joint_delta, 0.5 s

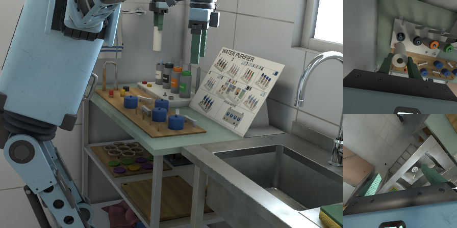R joints 10 110 27 126 -64 91 -112, 334 -371 353, -1 0 -100, 42 91 0, 110. L joints 121 70 -88 52 -95 103 -6, 462 673 309, 0 0 -100, 20 -98 0, 39. Torso joints 463. Base. Camera -36 -1508 543, 25 93 -28, 97 -24 6

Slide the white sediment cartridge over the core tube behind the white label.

L470512501514513471505462 B500500500
